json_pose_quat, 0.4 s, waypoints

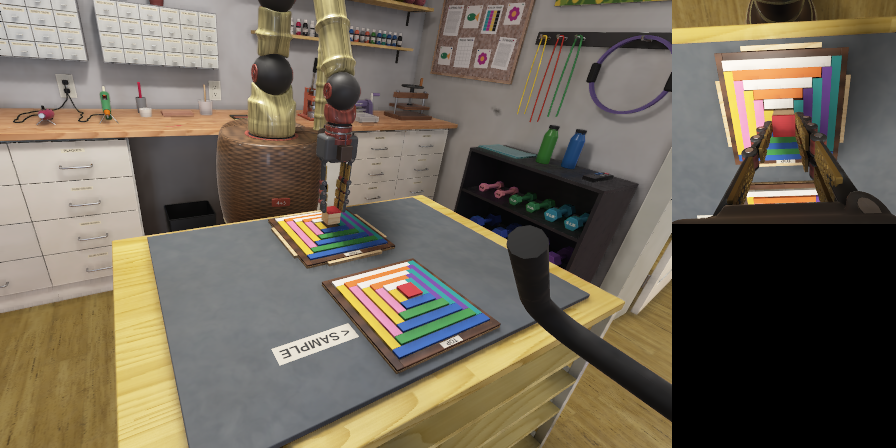R 457 80 965, 0 0 -100, -17 99 0, 36. Base. Camera 1253 -233 1322, -83 34 -44, 34 94 9
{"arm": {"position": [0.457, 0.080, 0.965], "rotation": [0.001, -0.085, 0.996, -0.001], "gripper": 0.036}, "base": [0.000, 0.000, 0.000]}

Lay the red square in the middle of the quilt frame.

{"arm": {"position": [0.458, 0.080, 0.960], "gripper": 0.031}}
